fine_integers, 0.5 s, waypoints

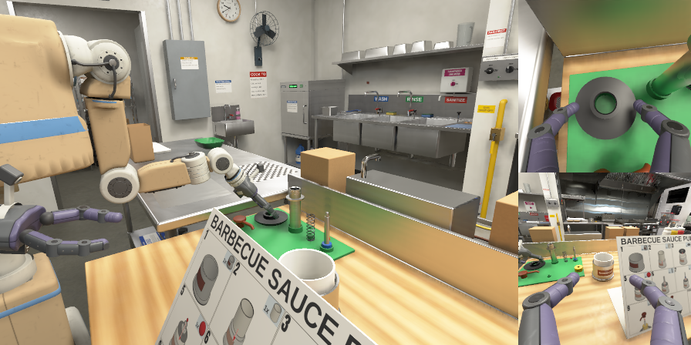R 337 152 238, 47 86 -20, 88 -48 0, 75, tips 0 -46 146, 0 45 146. L 128 670 48, 17 60 -78, 96 -27 0, 81, tips 0 52 146, 0 -46 147. Camera 806 59 436, -73 63 -28, 66 75 -5
33704,15239,23792,-17510,-10419,-14261,7460,0,-4601,14622,0,4519,14641,12797,66963,4841,-21060,-15977,-7325,8148,0,5170,14627,0,-4638,14692

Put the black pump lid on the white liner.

33703,15235,23786,-17499,-10422,-14260,7470,0,-4647,14621,0,4515,14613,13136,67868,3542,-21061,-15977,-7332,7186,0,4607,14634,0,-4349,14693
